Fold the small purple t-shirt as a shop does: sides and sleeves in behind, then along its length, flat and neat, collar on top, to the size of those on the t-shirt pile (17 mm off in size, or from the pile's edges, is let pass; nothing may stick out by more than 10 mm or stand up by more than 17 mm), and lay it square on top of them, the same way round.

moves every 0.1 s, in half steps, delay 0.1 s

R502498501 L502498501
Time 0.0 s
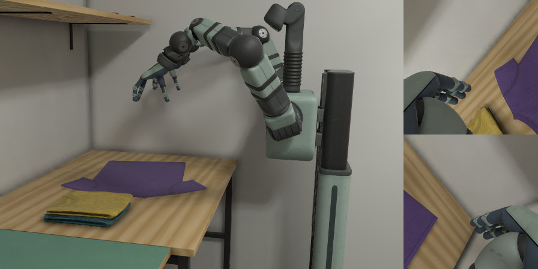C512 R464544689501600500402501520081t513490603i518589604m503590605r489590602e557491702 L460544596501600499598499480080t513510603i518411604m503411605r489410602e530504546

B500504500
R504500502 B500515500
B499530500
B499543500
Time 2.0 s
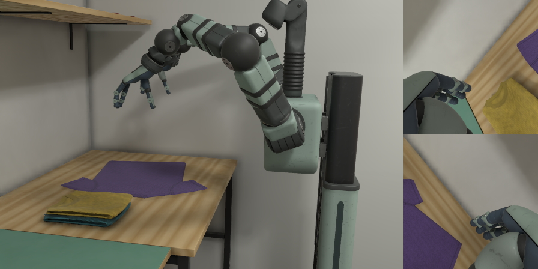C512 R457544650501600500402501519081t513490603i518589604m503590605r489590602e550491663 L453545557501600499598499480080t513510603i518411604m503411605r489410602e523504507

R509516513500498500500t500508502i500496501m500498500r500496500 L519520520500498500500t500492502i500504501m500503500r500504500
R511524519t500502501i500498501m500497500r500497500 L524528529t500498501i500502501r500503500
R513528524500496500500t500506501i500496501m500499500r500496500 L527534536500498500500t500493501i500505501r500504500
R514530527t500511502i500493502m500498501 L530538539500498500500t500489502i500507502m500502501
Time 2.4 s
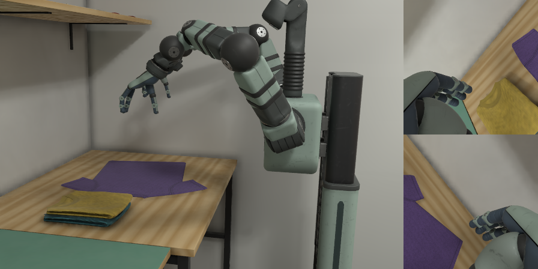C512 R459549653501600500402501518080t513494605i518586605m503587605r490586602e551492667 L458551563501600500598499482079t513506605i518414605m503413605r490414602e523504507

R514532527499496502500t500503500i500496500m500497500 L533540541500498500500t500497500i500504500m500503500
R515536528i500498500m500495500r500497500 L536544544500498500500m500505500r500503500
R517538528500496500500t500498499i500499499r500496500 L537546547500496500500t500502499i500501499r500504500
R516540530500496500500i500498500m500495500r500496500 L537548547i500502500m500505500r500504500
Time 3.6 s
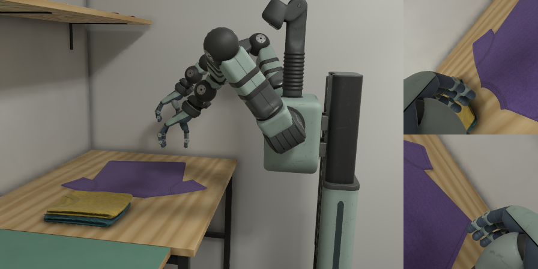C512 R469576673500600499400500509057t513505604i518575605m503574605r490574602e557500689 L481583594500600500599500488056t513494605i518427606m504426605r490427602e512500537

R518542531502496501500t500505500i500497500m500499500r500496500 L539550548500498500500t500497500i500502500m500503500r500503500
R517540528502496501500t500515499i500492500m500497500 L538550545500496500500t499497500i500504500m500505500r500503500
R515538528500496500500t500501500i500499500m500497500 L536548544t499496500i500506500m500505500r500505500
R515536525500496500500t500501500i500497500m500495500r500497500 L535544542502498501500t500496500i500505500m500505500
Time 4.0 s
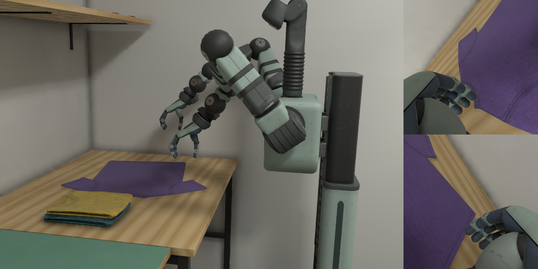C512 R472585680500600499400500506043t513514604i518569606m504571605r490570602e558505695 L489594605500600499600500490048t512491605i517430605m504429605r490430602e511502556

R515534525500496500500t500499500i500496500m500495500r500495500 L533542538502498501500t500493500m500502500r500504500
R512530521500496500500t500502500m500495500e503524526 L530540535t501483497i500508499m500505499r500503500e499526566
R511526519t500504500i500495500m500495500r500495500e502524523 L526534533500498500500t500499500i500503500m500503500e500526560
R512524517500498500500i500498500m500499500 L524530528500498500500t500500501i500503500m500505500r500503500
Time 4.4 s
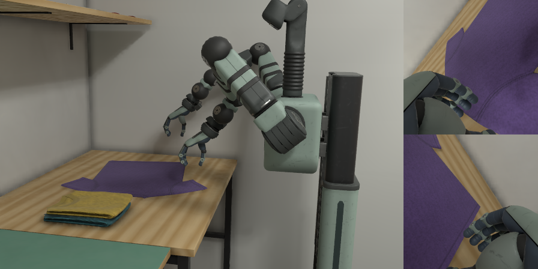C512 R474592685500600499400500503039t513513605i518565606m504565605r490565602e559509701 L496603613500600500600500492031t513480603i517437605m504434605r490434602e512507570

R511520514t501513498i500492499m500496499 L521526521t500500501i500501500m500501500
R507512508t500501500i500498500m500499500 L514514513t500501500i500501500m500501500r500501500
Rt500506499i500495499m500497499 Lm500501500r500501500
Rt499495501i500502500m500500501
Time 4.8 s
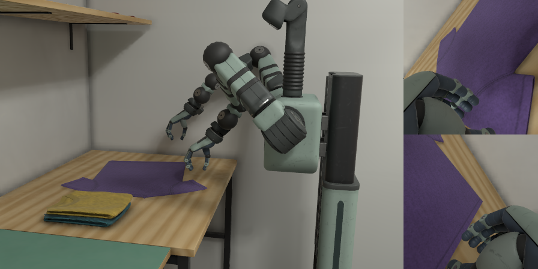C512 R476595688500600499400500503030t513519604i517561605m504562605r490563602e560511703 L498606617500600500600500492033t513483604i517437605m504436605r490436602e513509576

hold
Rm500501500 L502500496
hold
R502496496
R502494496
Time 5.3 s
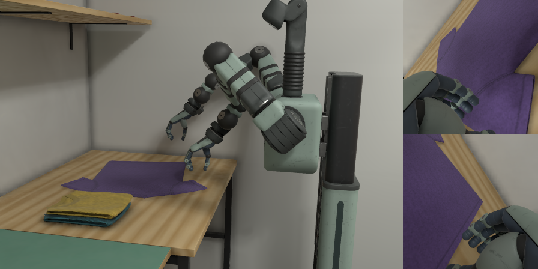C512 R476595687500600499400500503034t512516605i518562605m504563605r490563602e560511703 L498606616500600500600500492034t513484604i517437605m504437605r490437602e513509576

hold
hold
hold
R502510501 L501504498
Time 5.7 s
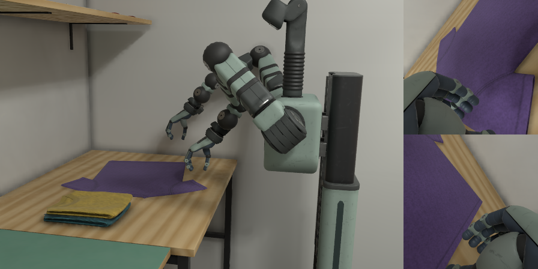C512 R476595687500600499400500503034t512516605i518562605m504563605r490563602e560511703 L498606616500600500600500492034t513484604i517437605m504437605r490437602e513509576

R504524502 L501512498
R505534504 L501518498501498503500
R505540507 L501522498
R505542507 L502524496501500503500
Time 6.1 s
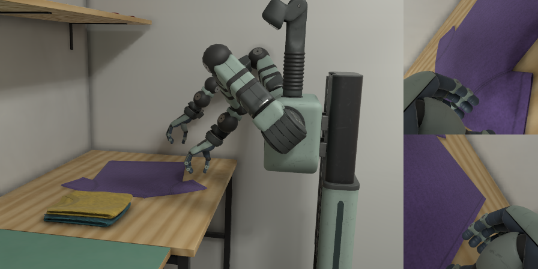C512 R476601688500600499400500503034t512516605i518562605m504563605r490563602e558514704 L498610616499600500600501493034t513484604i517437605m504437605r490437602e512512579

R505548509 L502526501
R504550511 L501526503499500502500e489526514
R505552513499500502500 L500526504499500502500e481530511
R504552515 L499526506499500502500e483530512
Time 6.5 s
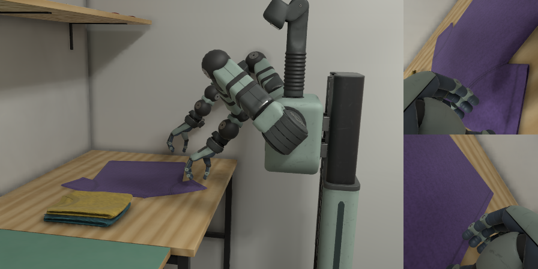C512 R477610688499600500400499502034t512516605i518562605m504563605r490563602e555519707 L499615615498600501600502493034t513484604i517437605m504437605r490437602e510517582

R505550518 L500524509e488528512
R500488509 L501490512498500499500e505488494
hold
R501484507
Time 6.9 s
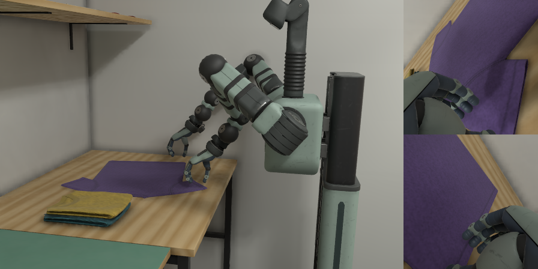C512 R477613689499600500400499502034t512516605i518562605m504563605r490563602e554521708 L498615614498600501600502493034t513484604i517437605m504437605r490437602e510517582

hold
hold
R503502508
Re491486487
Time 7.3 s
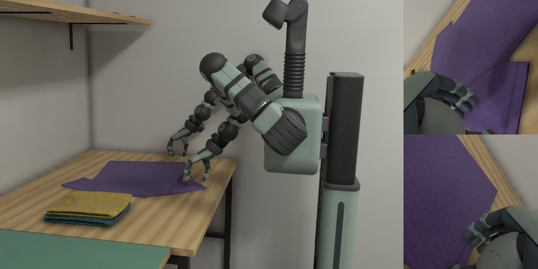C512 R477613689499600500400499502034t512516605i518562605m504563605r490563602e555521708 L498615615498600501600502493034t513484604i517437605m504437605r490437602e510517582

hold
R502502510e486480482 L503502508
Re495498496
hold
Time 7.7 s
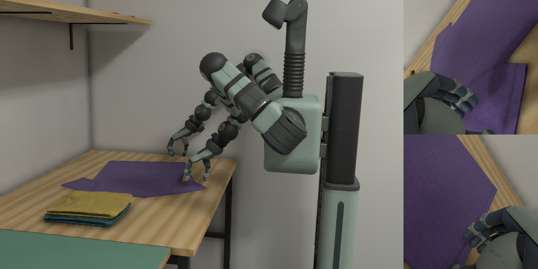C512 R477613690499600500400499502034t512516605i518562605m504563605r490563602e554520707 L498615615498600500600502493034t513484604i517437605m504437605r490437602e510517583

R503502504
R503504504 L504504506
R502506505 L504506506
R502510505 L501506507
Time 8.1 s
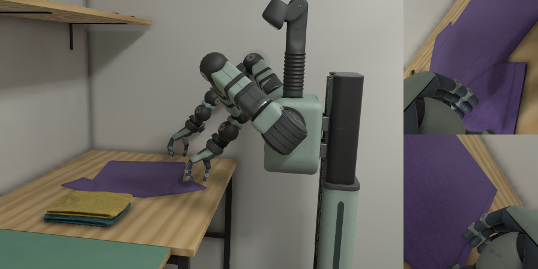C512 R477613689499600500400499503034t512516605i518562605m504563605r490563602e554520707 L499616615498600500600502493034t513484604i517437605m504437605r490437602e510517583

R501512507 L499506506
R501512507 L499506506
R501512507 L499506506
R502512505 L499506506
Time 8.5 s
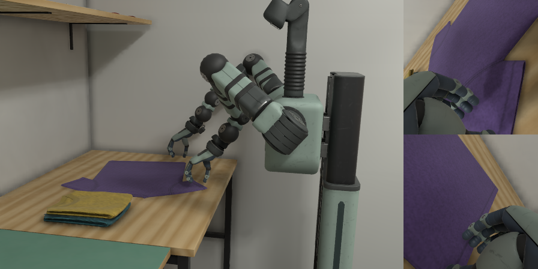C512 R477615689499600500400499503034t512516605i518562605m504563605r490563602e553520707 L499617615498600500600502493034t513484604i517437605m504437605r490437602e510518583

R501512507 L499506506
R501512507 L501506507
R501512507 L501506507
R502512505 L499506506
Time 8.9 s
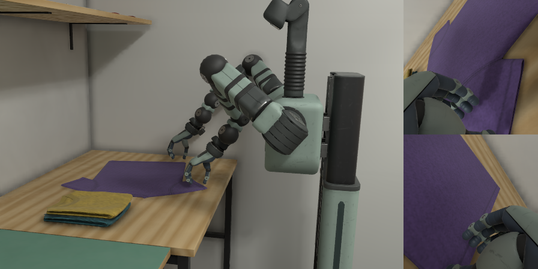C512 R477616689499600500400499503034t512516605i518562605m504563605r490563602e552521707 L499618615498600501600502493034t513484604i517437605m504437605r490437602e510519584

R501512507 L499506506
hold
R501506507
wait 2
Re495492493
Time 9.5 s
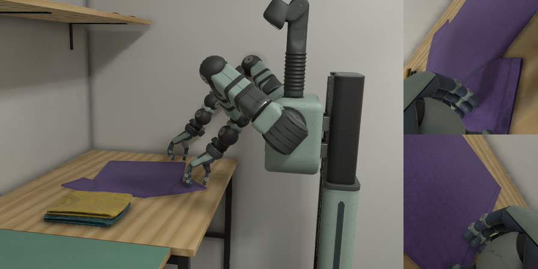C512 R477617689499600500400499503034t512516605i518562605m504563605r490563602e552522707 L498619615498600500600502493034t513484604i517437605m504437605r490437602e510519584

Re483476476
Re473464460
Re467464453
Re466468450
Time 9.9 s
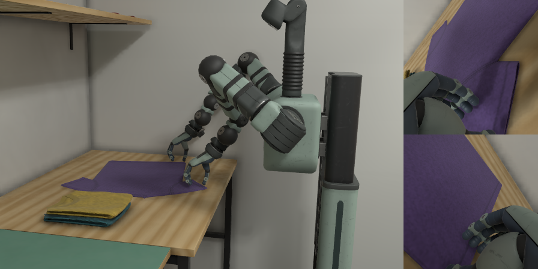C512 R477618691499600499400499503034t512516605i518562605m504563605r490563602e547515700 L498619616498600500600502493034t513484604i517437605m504437605r490437602e510519584

Re463472448
Re465480454
R500500500
hold
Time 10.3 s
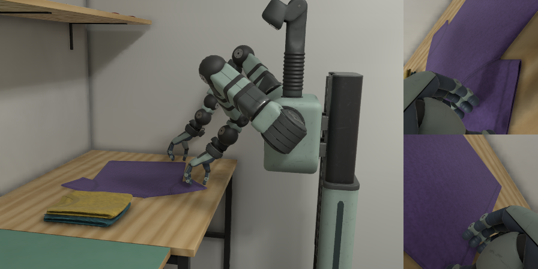C512 R477618690499600499400499503034t512516605i518562605m504563605r490563602e541511691 L498619616498600500600502493034t513484604i517437605m504437605r490437602e510519584

hold
hold
hold
R502502496 L502500496
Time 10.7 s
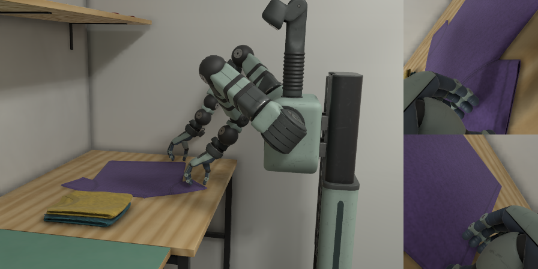C512 R477618690499600499400499503034t512516605i518562605m504563605r490563602e541511691 L498619616498600500600502493034t513484604i517437605m504437605r490437602e510519584

R501506498 L502504496e489514499
R503508499502498501500 L502506496501500503500e488516501
R502510501 L500506496
R503510499 L501506494
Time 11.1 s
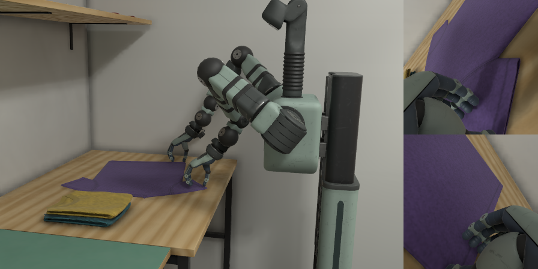C512 R477620691499600500400499502034t512516605i518562605m504563605r490563602e540512692 L498621616497600500600503493034t513484604i517437605m504437605r490437602e508521585

R503508499 L502504496
L502502496
hold
hold
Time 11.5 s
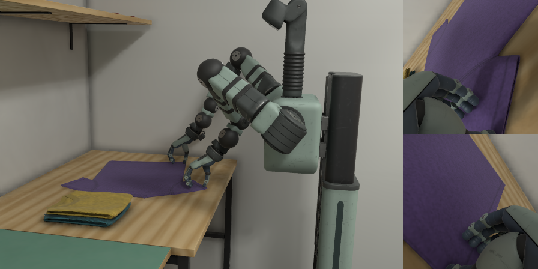C512 R477621691499600500400499502034t512516605i518562605m504563605r490563602e540513692 L498621615497600500600503493034t513484604i517437605m504437605r490437602e508522585

hold
hold
hold
L502498496
R500498496
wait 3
R503500499
R503502499 L501502498
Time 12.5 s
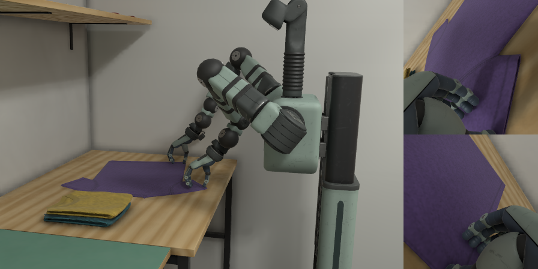C512 R477621690499600500400499502034t512516605i518562605m504563605r490563602e539513692 L498621615497600500600503493034t513484604i517437605m504437605r490437602e508522585

R501504498 L501504498
R501504498 L503504499
R501504498 L501504498
R501504498 L502504496
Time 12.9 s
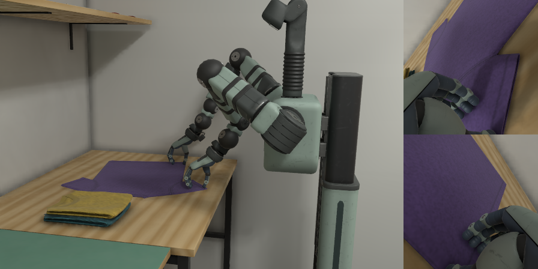C512 R477622690499600500400499502034t512516605i518562605m504563605r490563602e539514692 L498622615497600500600503493034t513484604i517437605m504437605r490437602e508523585

R501504498 L502506496
R501506498
hold
L501504498
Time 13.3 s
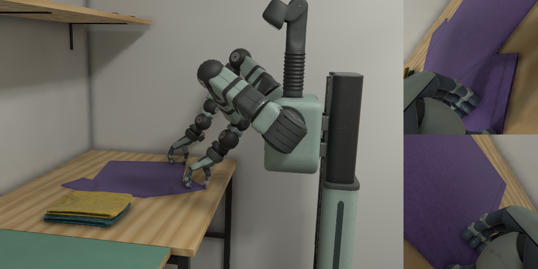C512 R477623690499600500400499502035t512515605i518562605m504563605r490563602e538514692 L498622615497600500600503493034t513484604i517437605m504437605r490437602e508523585

R503504499
Rt501501499 Lt499500501
Rm500500501 L501504498
hold
Rt501501500 Lt499501500
hold
Ri500501501
hold
Rm499501500 L501504498499502497500
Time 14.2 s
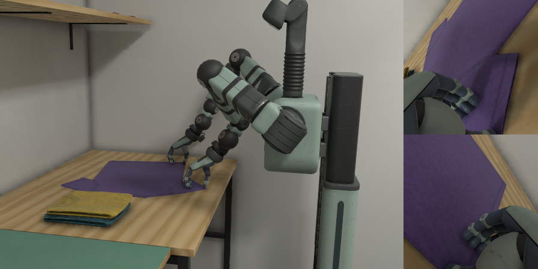C512 R477623690498600500400498502033t513516604i517562606m504562605r490563602e539514693 L498622615497600500600503493034t513484605i517437605m504437605r490437602e508523585

R503506499t500501501 L501504498498502495500
Ri501502500
R503504499 L501504498
hold
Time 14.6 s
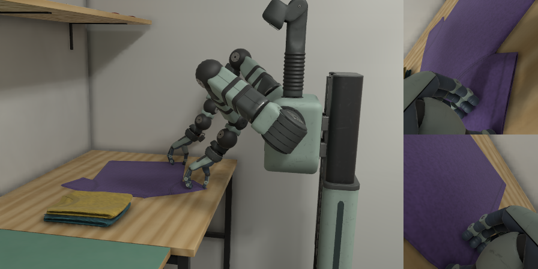C512 R477623690499600500400499502034t513517605i518563606m503563605r490563602e539514693 L498622615500600500600500492034t513484604i517437605m504437605r490437602e507522584

R501506498501500498500t500503500i500498500r500497500 Lr500503500
R499504497t500507499i499495499m501498500r500493500 L499506497t500492499i500503500m500502500r500506500
R499504497t501514497i499491498m501496499 L496504498t501482496i500509499m500505499
R498504499t502521494i499487497m501493498r500495500 L495504497t503471491i500515497m500508498
R496504498t502526490i500484495m500491497r500497500 L495504497t503472489i500516495m500509497r500503500
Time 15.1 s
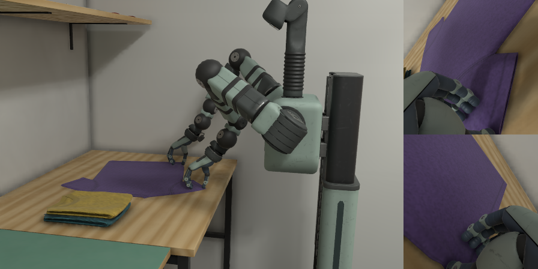C512 R476623690499600500400499502021t513525603i517557604m504560605r490557602e538514692 L498622615500600500600500492020t513474603i517442605m504440605r490442602e507523583

Rt502518493i500488497m500493499r500497500 L499502497t502482493i500513496m500508498r500504500
R499502497t501513494i500490497m500494499r500496500 L499502497i499510497m500506499r500505500
R498502499t501510496 L498502499t501493497m500504500r500505500
R496504498t501513494i500489496m500494499r500496500 L496504498t501491496i499511497m500504500r500504500
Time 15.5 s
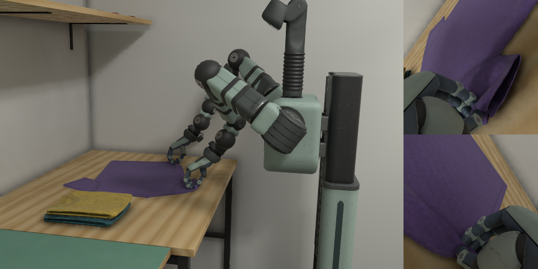C512 R476623690499600500400499502002t515537600i517550603m504553603r490553602e537515692 L497623615499600500600501492000t514460599i517449604m504449602r490447602e506523583

R496504498t501512495i500489497 L495504497t501492497r500504500
R496506498t501516493i499487496m500494499r500497500 L495504497t502487494i500513495m500505499
R496506498t501517491i499486495m500494498 L494504499t502486493i500514495r500503500
R496506498t501519491m500493498r500498500 L494504499t502485493m500505499
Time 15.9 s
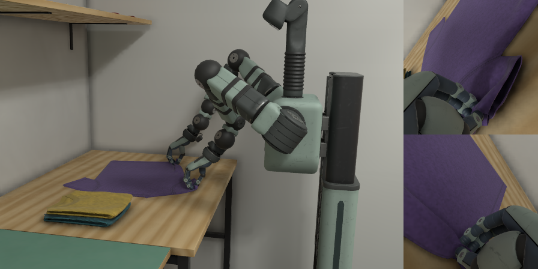C512 R475623690499600500400499502001t515536601i518549604m503551604r490549602e537515692 L496623615499600500600501492000t514460599i517450604m504451603r490451602e506523583

R496506500i499486494r500498500 L494506499i500515495r500502500
Lt502484492i499515494m500505498r500502500
Rt502520490i499485494m501493497r500498500 L498504499i499516494m500505498
R500504500i500484494 Lt502483491r500502500
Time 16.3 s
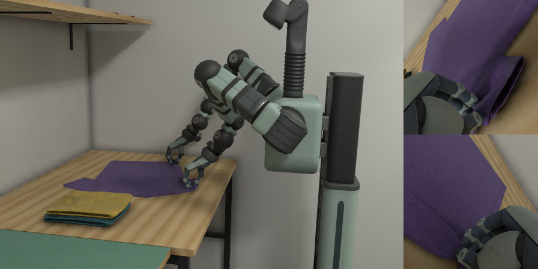C512 R474623690499600500400499502001t514536601i517549604m504551604r490547602e536515692 L495623615499600500600501492000t514460600i517450605m503453603r490454602e506523582

Lm501505498
R501506498m500492497 Li499517493m501505498
Rt502521489r500499500 Lt502482491r500501500
Ri501484493 Lm500506498
hold
